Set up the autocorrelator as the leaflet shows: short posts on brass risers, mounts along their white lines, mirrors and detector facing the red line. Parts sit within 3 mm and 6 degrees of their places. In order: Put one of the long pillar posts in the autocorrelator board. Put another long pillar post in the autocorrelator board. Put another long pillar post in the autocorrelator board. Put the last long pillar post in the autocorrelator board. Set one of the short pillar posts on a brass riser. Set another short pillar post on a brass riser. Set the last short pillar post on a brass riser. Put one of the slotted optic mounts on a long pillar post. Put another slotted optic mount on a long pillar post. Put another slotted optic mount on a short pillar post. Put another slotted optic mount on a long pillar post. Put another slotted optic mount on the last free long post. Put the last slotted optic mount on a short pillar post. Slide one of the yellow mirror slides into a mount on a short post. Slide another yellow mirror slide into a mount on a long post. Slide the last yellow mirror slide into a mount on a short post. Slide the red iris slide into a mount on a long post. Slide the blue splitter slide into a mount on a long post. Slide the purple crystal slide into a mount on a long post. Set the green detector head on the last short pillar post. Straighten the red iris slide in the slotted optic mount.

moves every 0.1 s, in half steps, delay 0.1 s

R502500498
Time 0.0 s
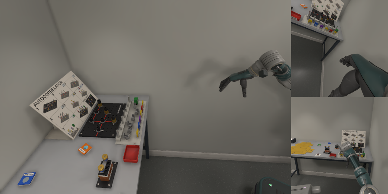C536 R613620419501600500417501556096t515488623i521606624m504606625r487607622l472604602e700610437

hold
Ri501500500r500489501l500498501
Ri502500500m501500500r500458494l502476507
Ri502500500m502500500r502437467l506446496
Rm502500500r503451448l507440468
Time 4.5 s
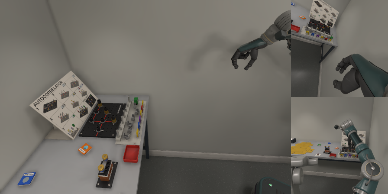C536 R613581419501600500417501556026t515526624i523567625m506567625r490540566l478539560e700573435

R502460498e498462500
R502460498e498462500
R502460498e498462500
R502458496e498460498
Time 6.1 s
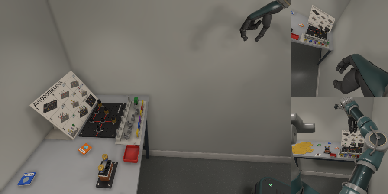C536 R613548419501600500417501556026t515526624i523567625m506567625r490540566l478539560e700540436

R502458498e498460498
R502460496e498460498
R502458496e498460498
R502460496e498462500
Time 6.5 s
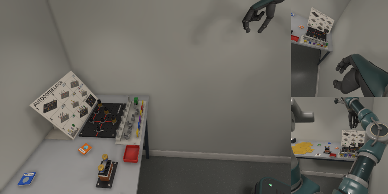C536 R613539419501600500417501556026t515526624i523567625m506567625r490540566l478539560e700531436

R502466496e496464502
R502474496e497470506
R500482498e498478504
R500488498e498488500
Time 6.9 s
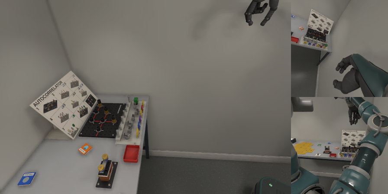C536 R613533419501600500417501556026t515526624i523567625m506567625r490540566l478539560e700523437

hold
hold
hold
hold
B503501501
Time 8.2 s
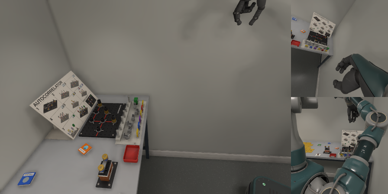C536 R600531417501600500415501553026t515526624i523567625m506567625r490540566l478539560e686522437

B533514514
B536516515
B539518516
B541519517
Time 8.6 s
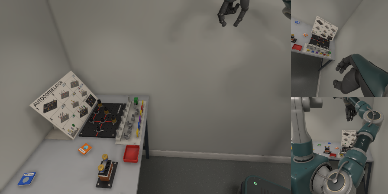C536 R583531414501600500413501550026t515526624i523567625m506567625r490540566l478539560e669522437

B543519518
B546520520
B548521521
B549522521
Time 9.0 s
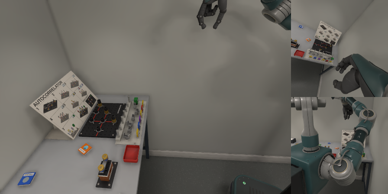C536 R561531408501600500411501545026t515526624i523567625m506567625r490540566l478539560e645522436

B550523521
B552524522
B553524523
B554524523
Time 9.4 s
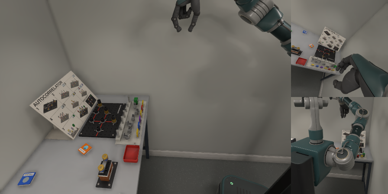C536 R531531399501600500408501539026t515526624i523567625m506567625r490540566l478539560e617522433

B555525523
B555525523
B555525524
B555525524
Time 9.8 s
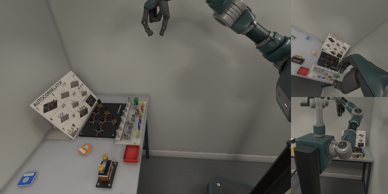C536 R503531388501600500405501533026t515526624i523567625m506567625r490540566l478539560e587522428

B554525524
B554525523
B553524523
B552523522
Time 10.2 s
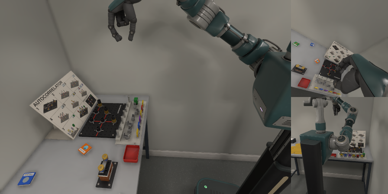C536 R480531377501600500404501527026t515526624i523567625m506567625r490540566l478539560e557522421

B550522521
B549522521
B548522520
B546521520
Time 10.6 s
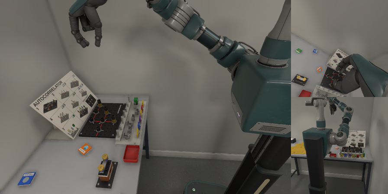C536 R454531362501600500402501520026t515526624i523567625m506567625r490540566l478539560e530522413

B543519518
B541518518
B538517516
B536516515
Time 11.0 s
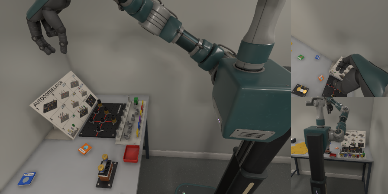C536 R434531349501600500401501515026t515526624i523567625m506567625r490540566l478539560e508522404

R504500498 B533514514
B530513513
B527512511
B523511510
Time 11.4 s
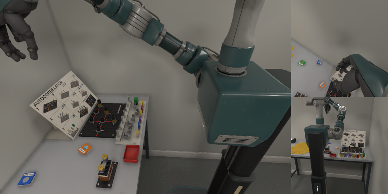C536 R420531339501600500401501511026t515526624i523567625m506567625r490540566l478539560e490522397

B520509509
B517507507
B514505505
B510504504
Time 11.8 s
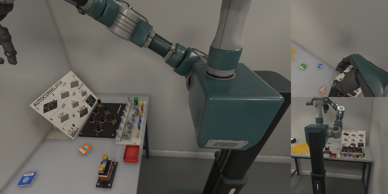C536 R412531333501600500400501508026t515526624i523567625m506567625r490540566l478539560e480522391

B506503503
hold
hold
hold
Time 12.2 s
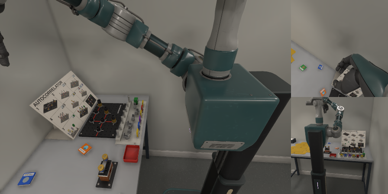C536 R409531331501600500400501508026t515526624i523567625m506567625r490540566l478539560e476522390

hold
hold
hold
hold
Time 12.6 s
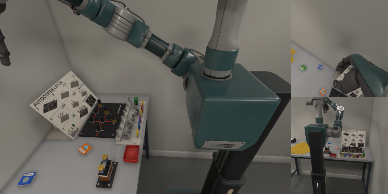C536 R409531331501600500400501508026t515526624i523567625m506567625r490540566l478539560e477522390

hold
hold
R502500498498500500500
R500506496494500499500
R499512494486500495500
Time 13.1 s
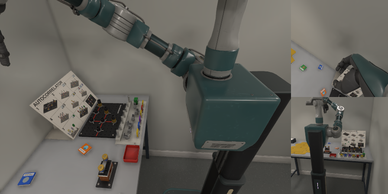C536 R409532331501600499400501508026t515526624i523567625m506567625r490540566l478539560e476522390

R499518492477500494500e494514525
R497522492467502491500e495518537
R499526490459504488500e494524545
R501528490452504484500e493532551
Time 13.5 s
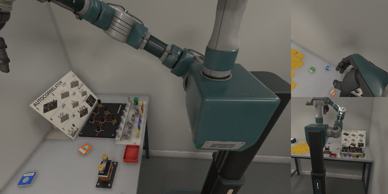C536 R409535329505599484400506508026t515526624i523567625m506567625r490540566l478539560e475525395

R505528489444506479500e494540561
R509522491435510472500e496546567
R514516495429516467500e499550570
R516510502424520459500e505558578
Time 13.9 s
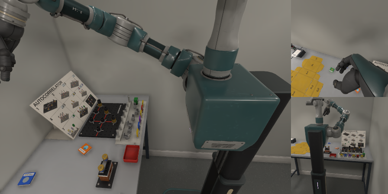C536 R410540326519579441404528506026t515526624i523567625m506567625r490540566l478539560e474532407

R519502510419522451500e512562581
R516494523414526442500e520562583
R512486539411530434500e530566586
R505482558409534424500e538572587
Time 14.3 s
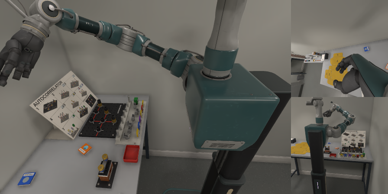C536 R413538328524523406422562496026t515526624i523567625m506567625r490540566l478539560e477544424

R499484578408536416500e550574588
R491490597407536410500e562568585
R485502614405538404500e570568580
R478520631404538398500e581562575
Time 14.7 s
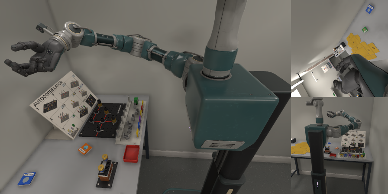C536 R411533343496460408458584466026t515526624i523567625m506567625r490540566l478539560e488558443

R477544643404538395500e589554570
R480570651404540395500e598548563
R490590652406542394500e602536555
R506618646406542394500
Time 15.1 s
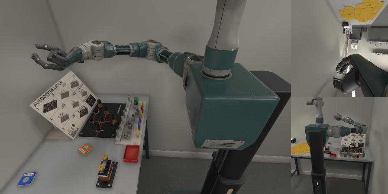C536 R404541375432440459498558418026t515526624i523567625m506567625r490540566l478539560e506568457

R525636638408546398500
R542646625412548402500
R556648607417546407500
R567644590422546415500
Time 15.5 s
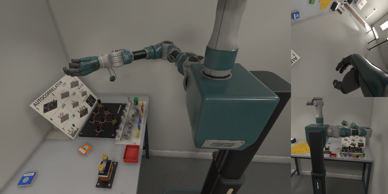C536 R408575410402507516483491402026t515526624i523567625m506567625r490540566l478539560e528572466

R579638575426548421500
R592630560433548426500
R601616545441548431500
R605602532448546435500
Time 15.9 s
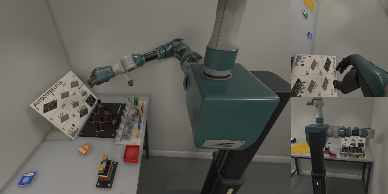C536 R427606426432568526439467428026t515526624i523567625m506567625r490540566l478539560e545570468

R604588520454544440500
R600572513459540448500e546478494
R591558506466536455500e540474494
R581546503472532460500e531474493
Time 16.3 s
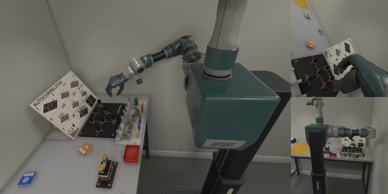C536 R450624430473595513410480461026t515526624i523567625m506567625r490540566l478539560e556566468

R570536497479528466500
R556526495483522473500
R540514496488514481500
R524508498495508488500
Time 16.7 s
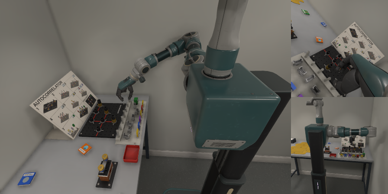C536 R464631430496600502402497480026t515526624i523567625m506567625r490540566l478539560e562562467

R510502497
R504500496500500498500
hold
R500500498500500500500
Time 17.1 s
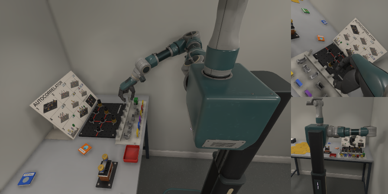C536 R466632430500600500402500483026t515526624i523567625m506567625r490540566l478539560e563561467

hold
R488506503
R475514508
R463534513
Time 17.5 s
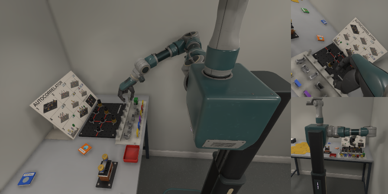C536 R465633430500600500402500483026t515526624i523567625m506567625r490540566l478539560e562562467

R461556516
R467570513
R477568508
R488560503
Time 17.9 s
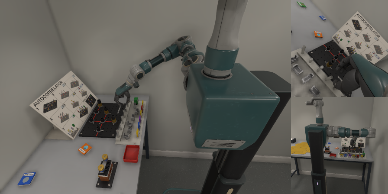C536 R458643433501600500402501483026t515526624i523567625m506567625r490540566l478539560e553567468

R496548500
R500528500
R502510498
hold
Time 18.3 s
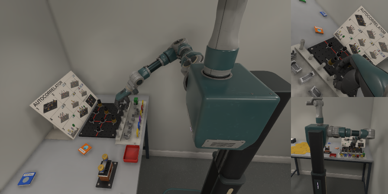C536 R456654434500600500402500483026t515526624i523567625m506567625r490540566l478539560e549571468

R502498496500498500500
hold
hold
R502498498
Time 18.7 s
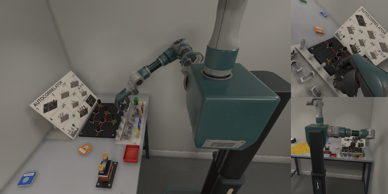C536 R456654434500600500402500482026t515526624i523567625m506567625r490540566l478539560e549571468

hold
R502504498
R502518498
R504528498t500505500i500495500m500496500
R504528498m500495500
R504522498t500505500i500494500m500495500
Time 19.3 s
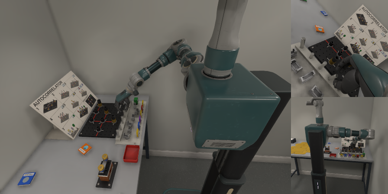C536 R456656434500600500402500482026t515526624i523567626m506567625r490540566l478539560e548572468

R502512496t500504500i500494500m500495500
Rt500504500i500494500m500495500
Rt500504500i500494500m500495500
Rt500504500i500494500m500495500
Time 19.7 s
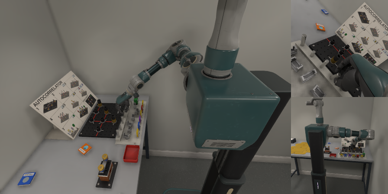C536 R456660434500600500402500482011t515533624i524558626m506560625r490540566l478539560e547573468

Rt500505500m500495500
Rt500501500i500498499m500499500
Rt501506498i499496498m500498498r500500499l501500499
Rt501510496i499494497m500497497r500500497l501500497
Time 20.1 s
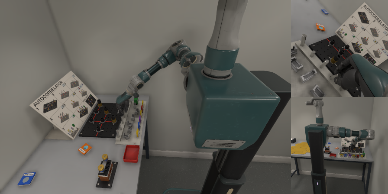C536 R456660434500600500402500482006t515535625i524555626m506556626r490540566l478539560e547573468

Rt502513495m500495497
R502488498t502512496i498494498r500500497l501500497
R502466498r500500497
R494444497t501510497i498494498r500500497l500500498
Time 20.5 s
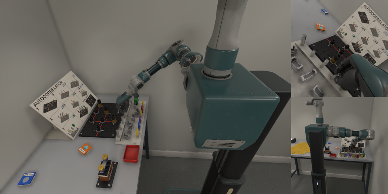C536 R456660434500600500402500482003t515537624i525554625m506556625r490540563l479539557e547573468

R473430490r500500497l500500498
R446430485
R420442479r500501497l500501498
R404458479
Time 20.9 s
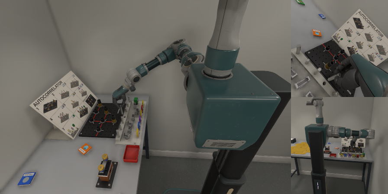C536 R452649434500600500402500482003t515537624i524554626m506556625r490540560l479539554e546572468

R397476477e408532484
R403494477r500501498l500501498e414534480
R416510480e424532477
R438528484e440530478
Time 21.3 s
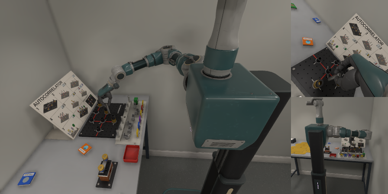C536 R429642429501600500402501481003t515537624i524554626m506556625r490541557l478541552e528580465

R463536491r499502499l500501500
R487536495
R500520498
hold
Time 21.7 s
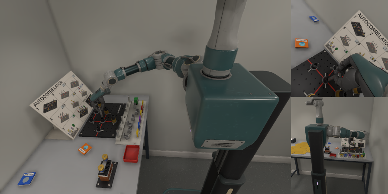C536 R420649427501600500402501482003t515537624i524554626m506556625r490543556l478542551e519585462

hold
hold
hold
R502500498500502502500
R502502496498500504500
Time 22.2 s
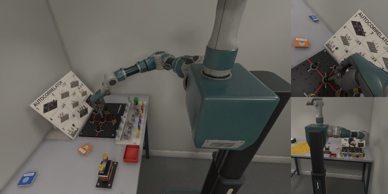C536 R420649427500600500402500482003t515537624i524554626m506556625r490543556l478542551e519585461

R502504496499500506500
R502506498
R502508498
R502510498
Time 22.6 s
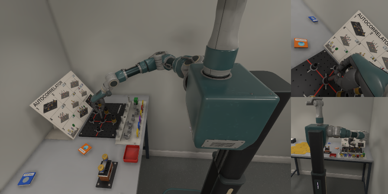C536 R419651427497600499402497482003t515537624i524554626m506556625r490543556l478542551e520585462

R502510498
R502510498
R502510496
R502510496
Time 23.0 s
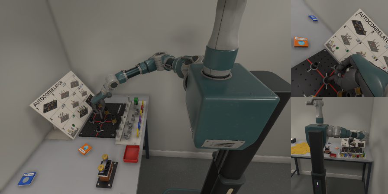C536 R419653427497600499402497482003t515537624i524554626m506556625r490543556l478542551e520586461

R502510498
R502510498
R502510498
R502508498
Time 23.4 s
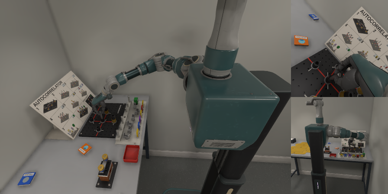C536 R419655427497600499402497482003t515537624i524554626m506556625r490543556l478542551e519587461

R502508498
R502504498
hold
hold
